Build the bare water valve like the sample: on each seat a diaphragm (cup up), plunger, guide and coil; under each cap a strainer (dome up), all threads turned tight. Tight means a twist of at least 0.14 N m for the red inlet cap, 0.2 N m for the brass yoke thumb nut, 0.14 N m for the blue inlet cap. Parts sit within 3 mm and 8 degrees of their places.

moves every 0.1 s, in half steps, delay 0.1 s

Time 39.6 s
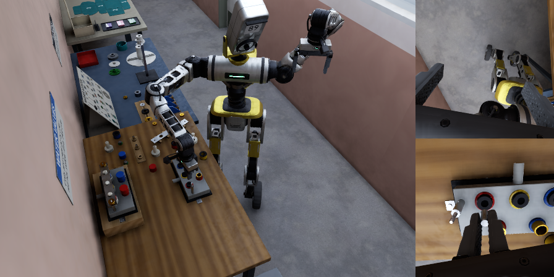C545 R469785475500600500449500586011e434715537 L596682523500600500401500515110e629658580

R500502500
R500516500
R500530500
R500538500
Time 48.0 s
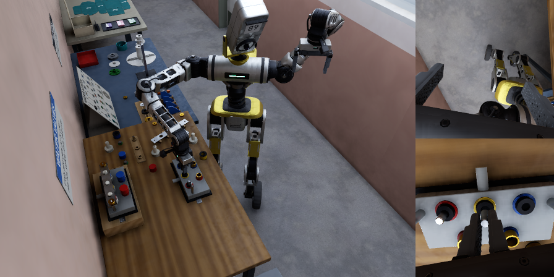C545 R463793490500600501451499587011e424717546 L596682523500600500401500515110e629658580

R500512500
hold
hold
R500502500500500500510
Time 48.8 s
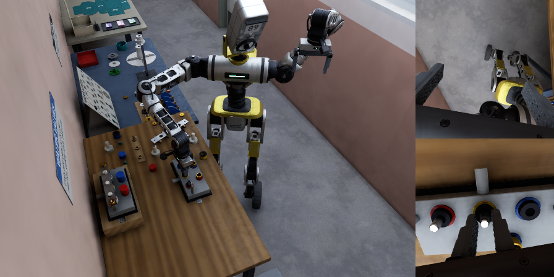C545 R463796490500600500452500587021e423717546 L596682523500600500401500515110e629658580

R500474500
R498450502500502500500
R491430509500508500500
R479424521500516500513
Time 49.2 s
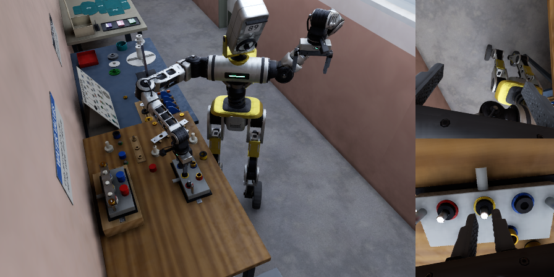C545 R462786491500600500454500589021e422713548 L596682523500600500401500515110e629658580

R455446544500522500500
R435478564502526500500e450484572
R425498572502532500500
R425504572500534500500
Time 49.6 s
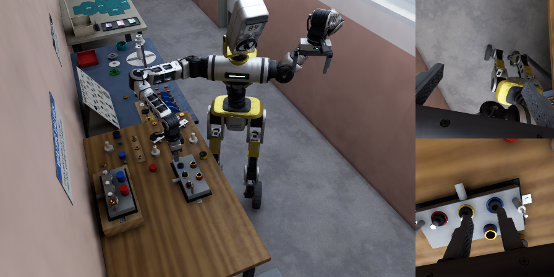C545 R450779503500600500473500596034e411710563 L596682523500600500401500515110e629658580

R425508572500536500500
R425510574502536500500
R425512574502536500500
R425514572500536500500
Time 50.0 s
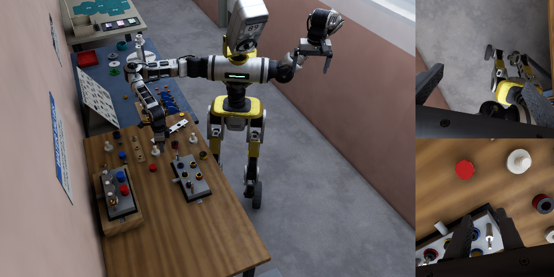C545 R433781520500600500501500600034e403714585 L596682523500600500401500515110e629658580

R426516570500534500500
R426516570502534500500
R425518572502536500500
R425520572500536500500
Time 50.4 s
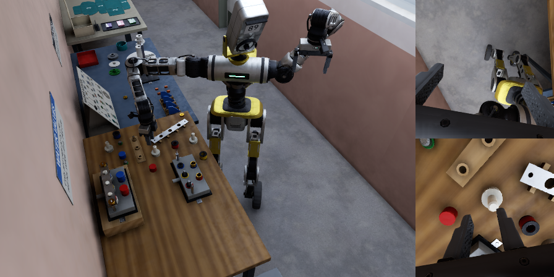C545 R416784536500600500528500596034e402720606 L596682523500600500401500515110e629658580

R427522573500536500500
R428524571502536502500e520524575
R428528569502532500500e521524566
R430530565500526500500e521518553
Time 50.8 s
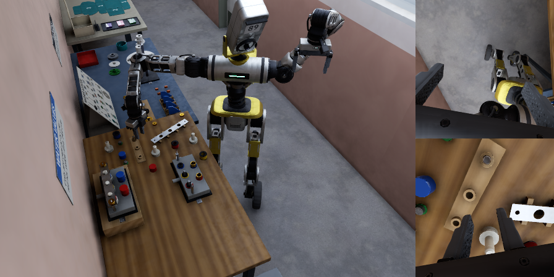C545 R398791554501600500554500584034e407725623 L596682523500600500401500515110e629658580

R446530555500518500500
R462528537500510502500
R481518518502506502500
hold
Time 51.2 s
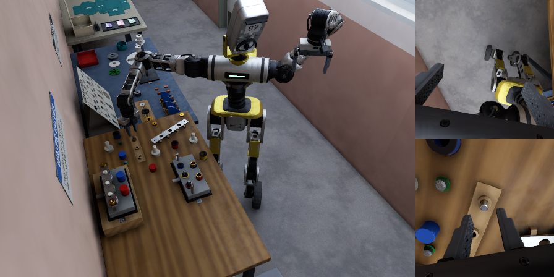C545 R391795561500600500561500580034e409726629 L596682523500600500401500515110e629658580

R500500500500500500500
hold
hold
R500518498
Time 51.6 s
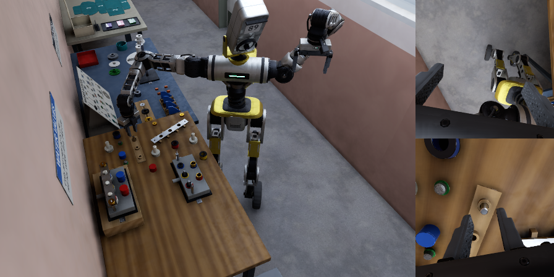C545 R391795561500600500561500580034e409726629 L596682523500600500401500515110e629658580

R500536498
R500540498
R500534498
R500520500
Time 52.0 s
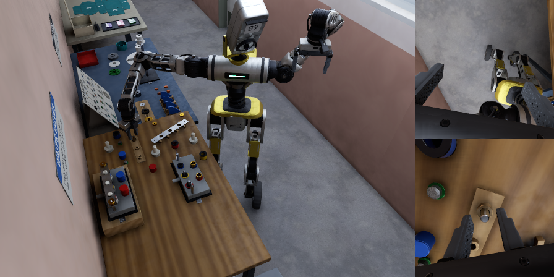C545 R391803561500600500561500580034e408725627 L596682523500600500401500515110e629658580

hold
hold
R500498500500500500466
hold
R500500500
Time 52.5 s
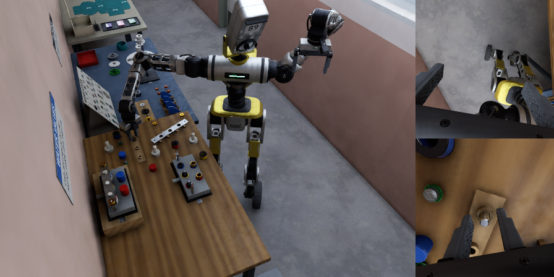C545 R391804561500600500561500580016e408725627 L596682523500600500401500515110e629658580

hold
hold
hold
R500478500e505510509
R505454497500498500500
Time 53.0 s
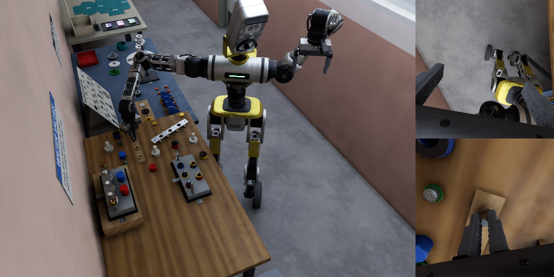C545 R391802561500600500561500580011e408726627 L596682523500600500401500515110e629658580

R527446478500494500500
R550448459500490500500
R564454444500482500500
R571460441500476500500
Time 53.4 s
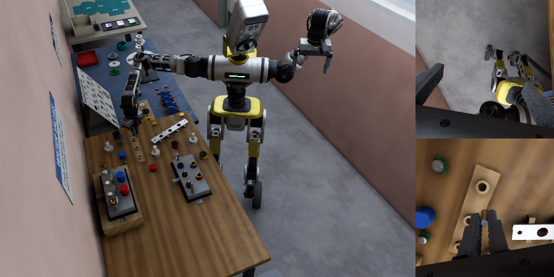C545 R401791552500600500553500584011e407725624 L596682523500600500401500515110e629658580

R573466440500472500500
R573468440500470498500
R573468440500468498500
R575470438500466500500
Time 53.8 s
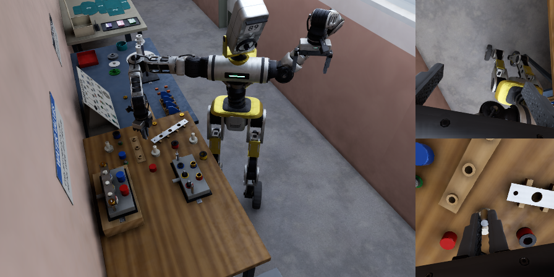C545 R417783539500600500533500594011e403720609 L596682523500600500401500515110e629658580

R575472438500468500500
R575474438500468500500
R575478438498468498500e508468410
R576482436498468498500
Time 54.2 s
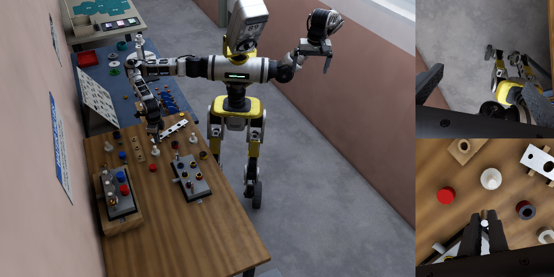C545 R434778525500600500508500600011e403715589 L596682523500600500401500515110e629658580

R576486436500468500500
R578496436500468500500
R575512438498470500500
R569526443498474500500
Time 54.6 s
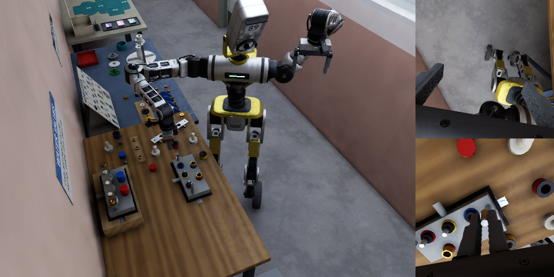C545 R451777511500600500484500599011e409710568 L596682523500600500401500515110e629658580

R546538462500482500500
R523542481500490498500e516508470
R507528493
R500508498498498500500
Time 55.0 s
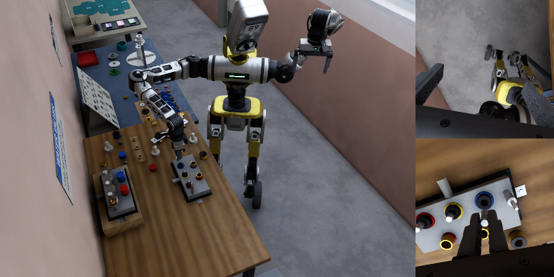C545 R458785505500600500474500597011e413711559 L596682523500600500401500515110e629658580

hold
hold
R498514502
R498530502
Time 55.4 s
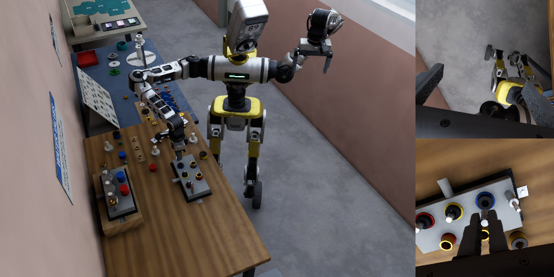C545 R458786505500600500474500596011e413712559 L596682523500600500401500515110e629658580

R500538502
R500538500
R500532500
R500524500
